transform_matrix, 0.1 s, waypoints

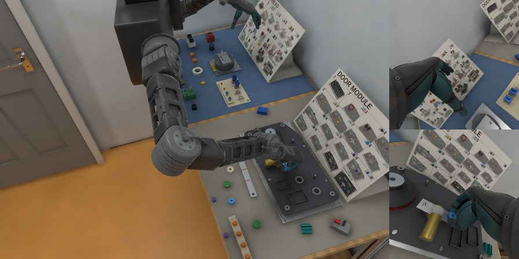R 439 -427 87, 1 1 -100, 100 9 1, 15, tips 15 31 124, 24 62 126, 6 61 125, -10 44 55. L 417 252 254, 0 -1 -100, -98 20 0, 96, tips 15 12 123, 21 -106 124, 4 -106 125, -13 -107 122. Base. Camera 109 -1035 1097, 1 64 -77, 99 -10 -8
right matrix: -0.089 0.996 0.011 0.439 0.996 0.089 0.009 -0.427 0.008 0.012 -1.000 0.087; gripper: 0.015; thumb: 0.015 0.031 0.124; index: 0.024 0.062 0.126; middle: 0.006 0.061 0.125; ring: -0.010 0.044 0.055
left matrix: -0.198 -0.980 0.004 0.417 -0.980 0.198 -0.006 0.252 0.005 -0.005 -1.000 0.254; gripper: 0.096; thumb: 0.015 0.012 0.123; index: 0.021 -0.106 0.124; middle: 0.004 -0.106 0.125; ring: -0.013 -0.107 0.122
base: 0.000 0.000 0.000

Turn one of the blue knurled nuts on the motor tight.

right matrix: 0.048 0.999 0.011 0.439 0.999 -0.048 0.008 -0.426 0.008 0.011 -1.000 0.087; gripper: 0.000; thumb: 0.018 0.047 0.119; index: 0.022 0.053 0.123; middle: 0.006 0.054 0.122
left matrix: -0.185 -0.983 0.004 0.417 -0.983 0.185 -0.003 0.252 0.002 -0.004 -1.000 0.254
base: -0.001 0.000 0.000
